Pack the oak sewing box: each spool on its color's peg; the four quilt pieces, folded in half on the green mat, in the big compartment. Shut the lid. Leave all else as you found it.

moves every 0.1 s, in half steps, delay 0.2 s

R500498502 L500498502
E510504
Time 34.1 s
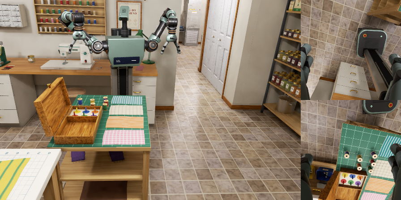C523 R375591681500600500596500530126t500425646i512574647m488574647e333541748 L544598735500600500405500470126t500575645i512426647m488426647e542530814

E535515
E569530
E600544
E617552
E616552
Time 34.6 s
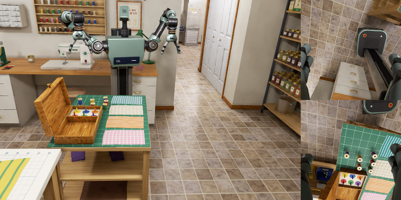C523 R375591681500600500596500530126t500425646i512574647m488574647e333541748 L544598735500600500405500470126t500575645i512426647m488426647e542530814

E597543
E563528
hold
hold
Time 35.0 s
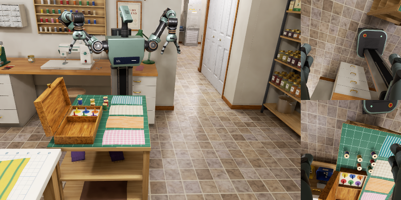C523 R375591681500600500596500530126t500425646i512574647m488574647e333541748 L544598735500600500405500470126t500575645i512426647m488426647e542530814

hold
hold
hold
hold
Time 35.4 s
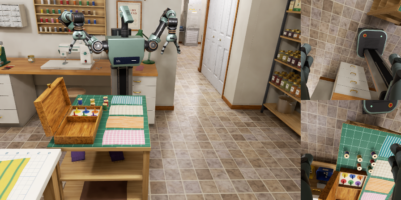C523 R375591681500600500596500530126t500425646i512574647m488574647e333541748 L544598735500600500405500470126t500575645i512426647m488426647e542530814

hold
R500494503 L500494503
R500484503e500486500 L500484503e502486501
R500472503e497474497 L500472503e502472501
R499460502e497462497 L499460502e503460500
R499452502e502456501 L499454502e497456500
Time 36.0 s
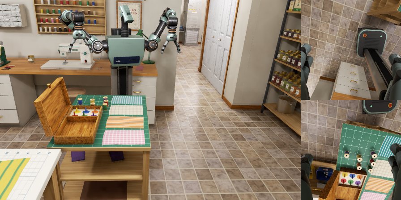C523 R375589681500600500596500530126t500425646i512574647m488574647e333540748 L544596735500600500405500470126t500575645i512426647m488426647e542529815

R500442503e509446505 L499442502e490450500
R500448503e505452504 L500448503e494454501
R500454503e502456501 L500454503e500458500
R500458503e498460499 L500460503e502460501
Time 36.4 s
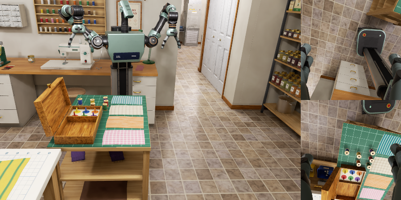C523 R375578681500600500595500530126t500425646i512574647m488574647e334530749 L544585735500600500405500470126t500575645i512426647m488426647e541520814

R500456503e500458500 L499456502e500458500
R499454502e500458500 L499456502e500458500
R499456502e498458499 L500456503e502458501
R500460503e498460499 L500458503e502460501
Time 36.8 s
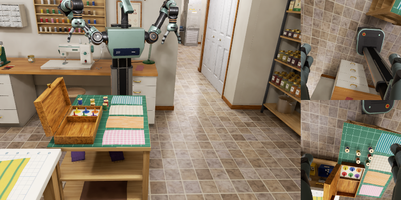C523 R375569681500600500595500530126t500425646i512574647m488574647e334521749 L544576735500600500404500470126t500575645i512426647m488426647e541511814

R500458503e500458500 L500456503e500458500
R500456503e500458500 L499458502e500458500
R500456503e500458500 L499458502e500458500
R500458503e498460499 L500460503e503460500
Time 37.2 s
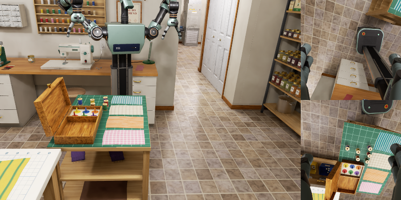C523 R375560681500600500595500530126t500425646i512574647m488574647e334512749 L544567735500600500405500470126t500575645i512426647m488426647e541502815

R499456502e500458500 L500456503e500458500
R499458502e498460499 L500458503e500460500
R500460503e498460499 L500458503e500460500
R500460503e496462499 L499460502e503460500
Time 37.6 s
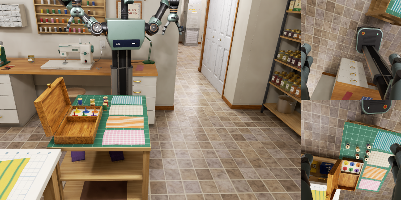C523 R375551681500600500596500530126t500425646i512574647m488574647e334503749 L544558735500600500405500470126t500575645i512426647m488426647e541493814

R500466503e491466495 L499468502e508462499
R500478503e491478495 L499480504e510474500
R500490503
L500496503
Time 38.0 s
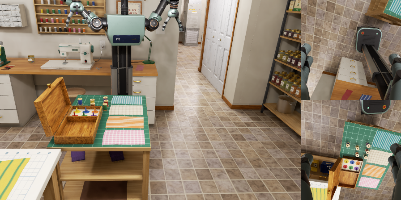C523 R375544681500600500596500530126t500425646i512574647m488574647e333495748 L544551735500600500405500470126t500575645i512426647m488426647e542484814

hold
hold
hold
B504502500
B516506500
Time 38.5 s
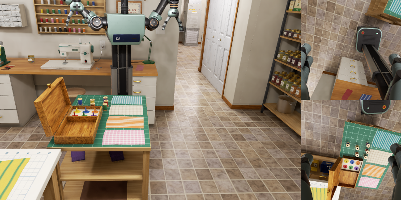C523 R375544681500600500596500530126t500425646i512574647m488574647e333494748 L544551735500600500405500470126t500575645i512426647m488426647e543483815

B531511500
B542515500
B546517500
B543516500
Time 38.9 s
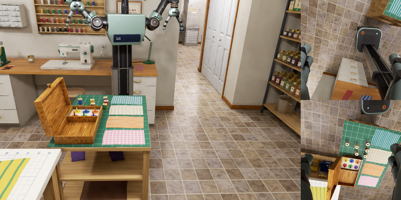C523 R377543679501600499596500530126t500425646i512574647m488574647e337494743 L546550733500600499405500470126t500575645i512426647m488426647e547483809

B531511500
B512505500
hold
hold
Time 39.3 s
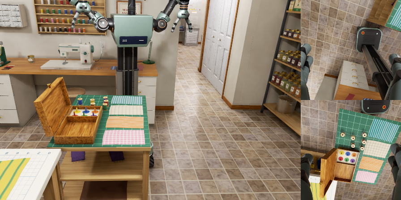C523 R392544658499600501596500530126t500425646i512574647m488574647e348494728 L562552713499600501405499470126t500575645i512426647m488426647e558483795

hold
hold
hold
hold
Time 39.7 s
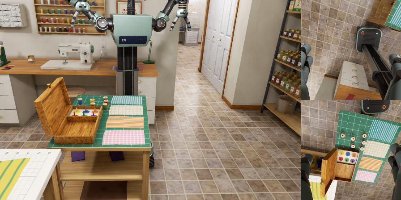C523 R389543665501600499595500530126t500425646i512574647m488574647e347495729 L558549719500600499404500470126t500575645i512426647m488426647e558484796

hold
hold
hold
hold
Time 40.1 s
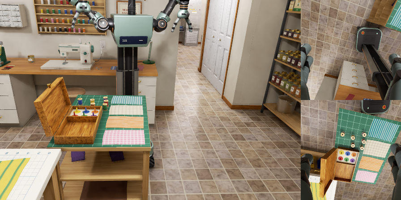C523 R391544660500600501596500530126t500425646i512574647m488574647e348494728 L560551714500600501405500470126t500575645i512426647m488426647e558483794

L500500500 E492500
E469500
R504500495 E436500
E403500
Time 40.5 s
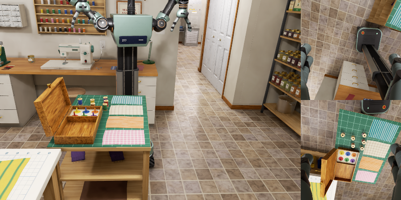C523 R390544662500600500596500530126t500425646i512574647m488574647e348494728 L559550716500600500404500470126t500575645i512426647m488426647e558483795

E380500
E371500
E379500
E402500
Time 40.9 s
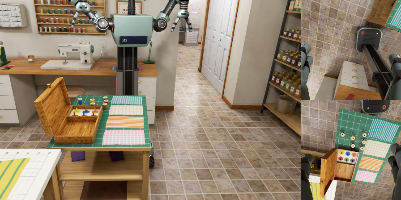C523 R391544661500600500596500530126t500425646i512574647m488574647e348494728 L560551715500600500405500470126t500575645i512426647m488426647e558483794

E437500
hold
hold
hold
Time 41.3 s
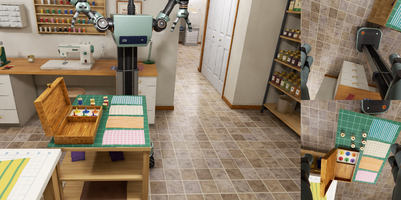C523 R390544661500600500596500530126t500425646i512574647m488574647e348494728 L559551716500600500405500470126t500575645i512426647m488426647e558483794

hold
hold
hold
hold
R500500502
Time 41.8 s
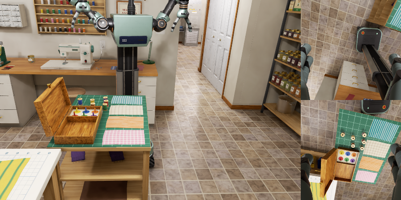C523 R390544661500600500596500530126t500425646i512574647m488574647e348494728 L560551715500600500405500470126t500575645i512426647m488426647e558483794

R504502499500498498500
R508506499499496496500
R512508496501494492500
R517512493500492490500
R523516488500488486500
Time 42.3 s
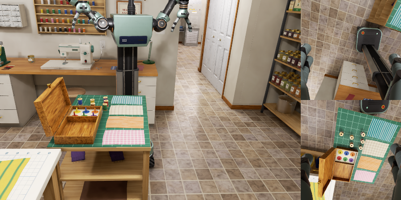C523 R392545661502600500595498531126t500425646i512574647m488574647e348494728 L560551715500600500405500470126t500575645i512426647m488426647e558483794

R526520488497486482500
R532524487497486480500
R536526486499484478500
R542526485498484474500
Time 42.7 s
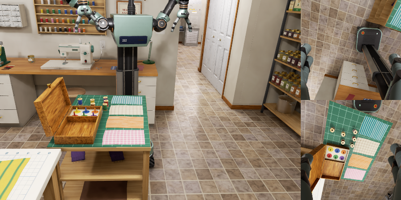C523 R397549658513599500591488540126t500425646i512574647m488574647e346497724 L560551715500600500405500470126t500575645i512426647m488426647e558483794

R548526485495482470500
R550526484495482468500
R554526484495482466500
R560524483494482462500
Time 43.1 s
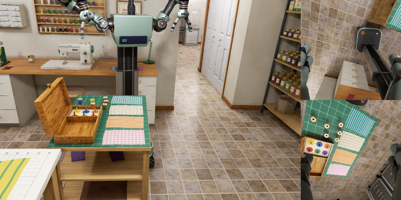C523 R407555654532595501581472551126t500425646i512574647m488574647e342503718 L560551715500600500405500470126t500575645i512426647m488426647e558483794

R560522485492484461500
R562520484492486459500
R566516484491488457500
R564512482489492455500
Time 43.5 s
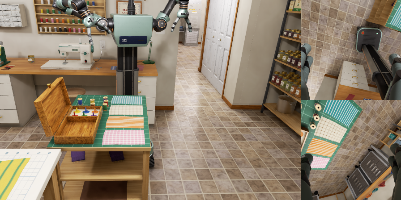C523 R420560650556583503564454562126t500425646i512574647m488574647e338513711 L560551715500600500405500470126t500575645i512426647m488426647e558483794

R562508482489496453500
R560504481488498451500
R555502477486502451500
R548500472486508451500e491592483
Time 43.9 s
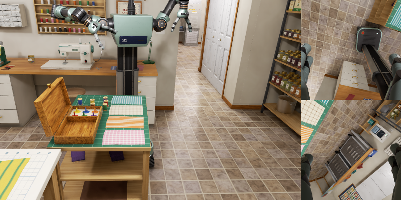C523 R434562646580560502542441569126t500425646i512574647m488574647e334527705 L560551715500600500405500470126t500575645i512426647m488426647e558483795

R544498469488514449500e494598485
R535498464491520453500e501594494
R526500462491526455500e502598502
R516502459494530458500e505598509
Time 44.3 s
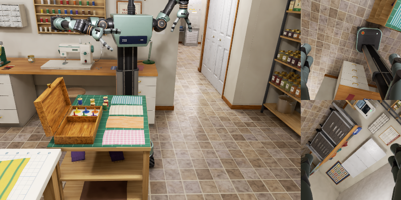C523 R444562639596528491525435572126t500425646i512574647m488574647e333545701 L559551715500600500404500470126t500575645i512426647m488426647e558483795

R505506457500536458500
R495510454506540461500
R485518452514542461500
R476528451521546464500
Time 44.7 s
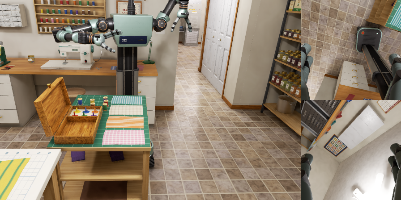C523 R447562629595497468520430568126t500425646i512574647m488574647e334566702 L559551715500600500405500470126t500575645i512426647m488426647e558483795

R469542454525548468500
R464556461532548473500
R461572468540546474500e540582547 Le498500498
R460584476552542470500
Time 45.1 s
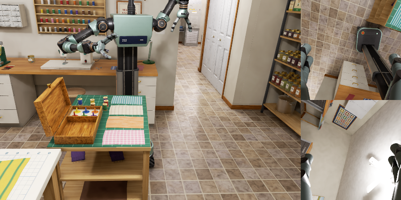C523 R441569618576483438521415549126t500425646i512574647m488574647e340587709 L560551715500600500405500470126t500575645i512426647m488426647e558483795

R468588489563536462500
R483596505574532452500
R503592520579524447500
R517590532578518452500
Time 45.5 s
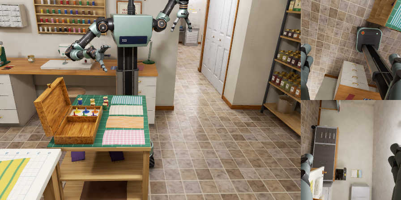C523 R433588613552498414505400506126t500425646i512574647m488574647e349603719 L559551715500600500404500470126t500575645i512426647m488426647e558483794

R524580535568512469500
R518568528548506497500
R504558514528502526500
R490550502514498549500 L498498502
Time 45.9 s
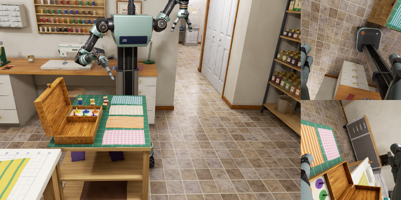C523 R437607618544530415476413457126t500425646i512574647m488574647e364617727 L560551715500600500405500470126t500575645i512426647m488426647e558483794

R481538493505494558500
R476530491503490558500
R474526492503488558500
R475522494504488554500
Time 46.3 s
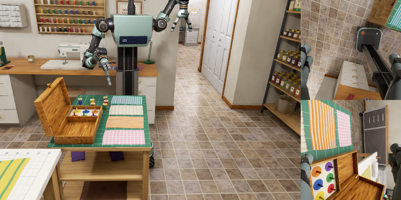C523 R434618618532550420507414449126t500425646i512574647m488574647e377623726 L560551715500600500405500470126t500575645i512426647m488426647e558483794

R477520497506488552500
R480518501508486549500
R484516502509484545500
R487514506512484541500
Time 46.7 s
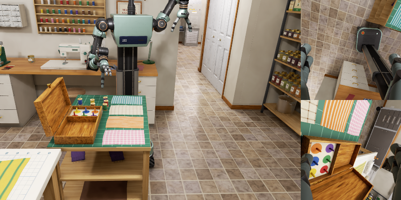C523 R429623617517563424544426448126t500425646i512574647m488574647e386626723 L560551715500600500405500470126t500575645i512426647m488426647e558483795

R487514510514482540500
R490512512514482536500
R490510512515482534500
R492508513515484530500
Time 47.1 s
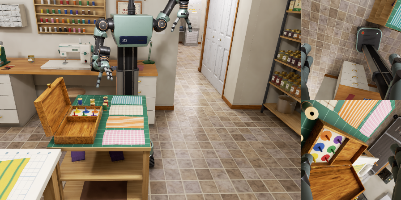C523 R426627618506573432570448450126t500425646i512574647m488574647e395627719 L560551715500600500405500470126t500575645i512426647m488426647e558483795

R494508515516482528500
R496506515516482524500
R498504514515484522500
R500502514515484520500
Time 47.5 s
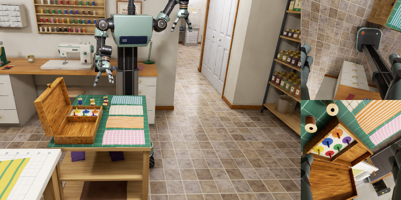C523 R425629621497581441585470456126t500425646i512574647m488574647e402628717 L560551715500600500405500470126t500575645i512426647m488426647e558483795

R500502514513486516500
R500502514512486514500
R500500514512486512500
R500500514512488510500
